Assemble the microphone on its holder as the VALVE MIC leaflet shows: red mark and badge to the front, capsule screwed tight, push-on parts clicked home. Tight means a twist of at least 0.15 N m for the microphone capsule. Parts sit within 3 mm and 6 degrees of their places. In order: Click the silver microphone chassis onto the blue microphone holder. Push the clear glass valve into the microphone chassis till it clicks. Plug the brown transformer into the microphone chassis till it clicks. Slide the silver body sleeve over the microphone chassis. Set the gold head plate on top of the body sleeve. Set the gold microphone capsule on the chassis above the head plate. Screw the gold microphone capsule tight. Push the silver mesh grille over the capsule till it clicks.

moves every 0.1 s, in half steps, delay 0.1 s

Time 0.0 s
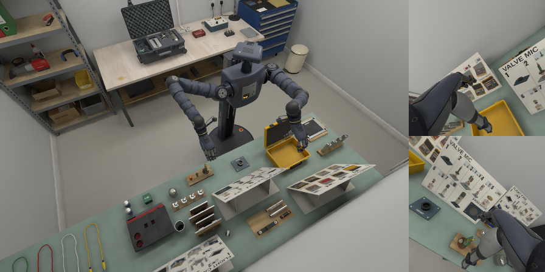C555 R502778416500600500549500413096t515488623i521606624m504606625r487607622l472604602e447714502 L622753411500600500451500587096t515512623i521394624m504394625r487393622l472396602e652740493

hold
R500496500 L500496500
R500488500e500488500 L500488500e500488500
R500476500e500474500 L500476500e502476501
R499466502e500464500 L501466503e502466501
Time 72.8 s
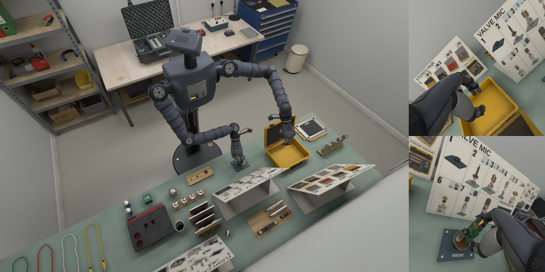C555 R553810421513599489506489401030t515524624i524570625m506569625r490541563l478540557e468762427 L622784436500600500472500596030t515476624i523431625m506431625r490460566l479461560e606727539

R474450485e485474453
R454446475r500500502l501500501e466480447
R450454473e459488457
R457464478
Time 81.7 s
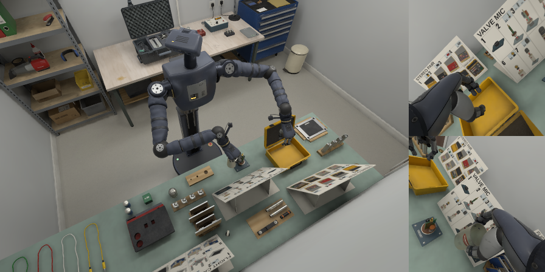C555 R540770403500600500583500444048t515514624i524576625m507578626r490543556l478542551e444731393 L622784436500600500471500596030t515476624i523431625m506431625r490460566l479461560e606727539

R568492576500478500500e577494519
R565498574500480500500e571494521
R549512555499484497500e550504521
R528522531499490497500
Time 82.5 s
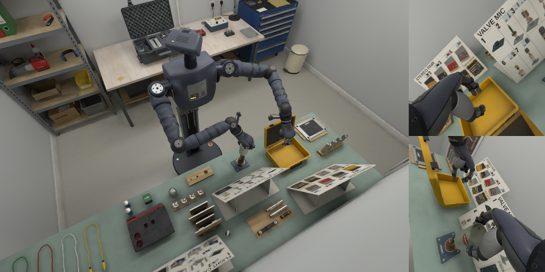C555 R557773421500600500592500461048t515514624i524576625m507578626r490543556l478542551e460732399 L622784436500600500472500596030t515476624i523431625m506431625r490460566l479461560e606727539

hold
R500516500497500501500
R500538500496498500500
R499554502496498500500
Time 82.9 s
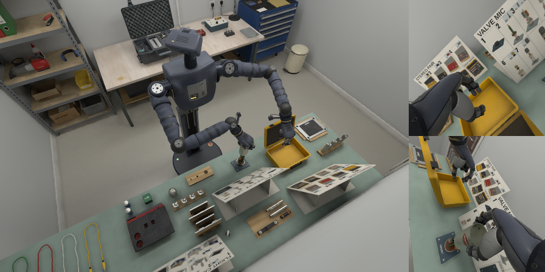C555 R557776421500600498592500461048t515514624i524576625m507578626r490543556l478542551e460734399 L622784436500600500472500596030t515476624i523431625m506431625r490460566l479461560e606727539

R500562500
R500566500
R499566502e495526511
R499566502
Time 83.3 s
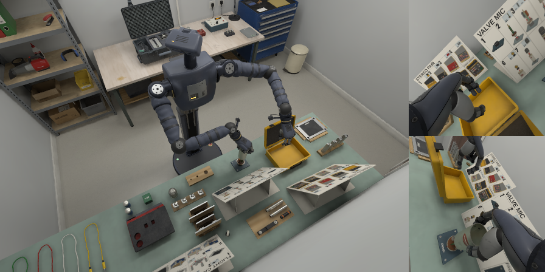C555 R558790421499600497592499462048t515514624i524576625m507578626r490543556l478542551e459741402 L622784436500600500471500596030t515476624i523431625m506431625r490460566l479461560e606727539

R498560499
R497544501
R499526502
R500516500
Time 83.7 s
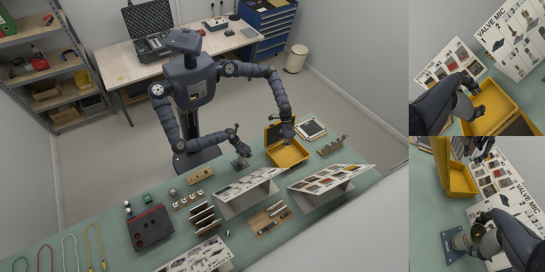C555 R557802421500600497592499462048t515514624i524576625m507578626r490543556l478542551e459746405 L622784436500600500472500596030t515476624i523431625m506431625r490460566l479461560e606727539

R500510500
R500508500
R500508500
hold
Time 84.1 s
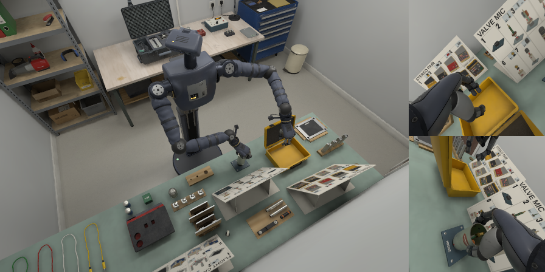C555 R558805421500600497592499462048t515514624i524576625m507578626r490543556l478542551e459747406 L622784436500600500471500596030t515476624i523431625m506431625r490460566l479461560e606727539

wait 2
R499500502t501512499i499495500m500494499
Rt499500500i500499500m500499500
Rt500498500i500501500m500501500
Rt500497500i500503500m500503500
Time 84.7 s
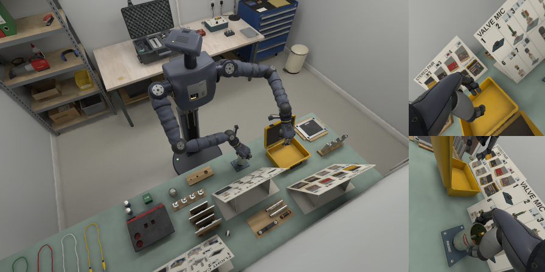C555 R558805421500600497592499462051t515512625i524577626m507578626r490543556l478542551e459747406 L622784436500600500472500596030t515476624i523431625m506431625r490460566l479461560e606727539

Rt500497500i500504500m500504500
Rt500494500i500509500m500508500r500499502l500499501
Rt500493500i500510500m500509500r500497503l501497503
Rt500495500r500498506l501498505
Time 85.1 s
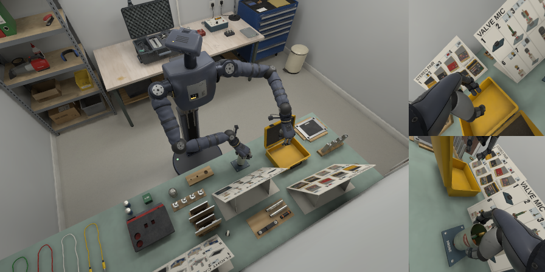C555 R558805422500600497592499462062t515508625i524584626m507585626r490542557l478541551e459747406 L622784436500600500472500596030t515476624i523431625m506431625r490460566l479461560e606727539

Ri499503500r500499504
Rr500500503
R498492499r500500502l500501503
R498476499r500500502
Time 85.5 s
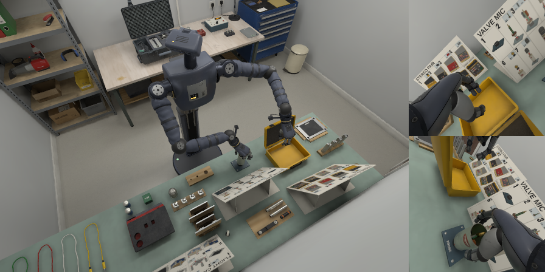C555 R557805422500600497592499462071t515504625i524589626m507590626r490540562l479539556e459747406 L622784436500600500472500596030t515476624i523431625m506431625r490460566l479461560e606727539

R501464498r500500502l500500503
R500456500r500500502e505476487
R500464500r500500502
R500482500r500500502
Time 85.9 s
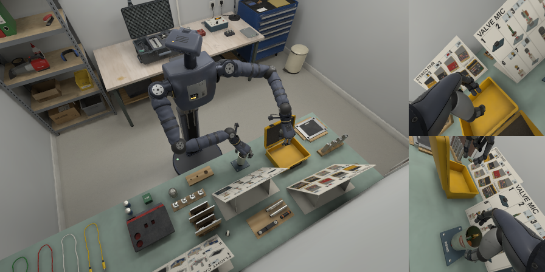C555 R558797421500600497592499462071t515504625i524589626m507590626r490540565l479539559e459743403 L622784436500600500472500596030t515476624i523431625m506431625r490460566l479461560e606727539

hold
hold
hold
R479484478500508500500 L500470500
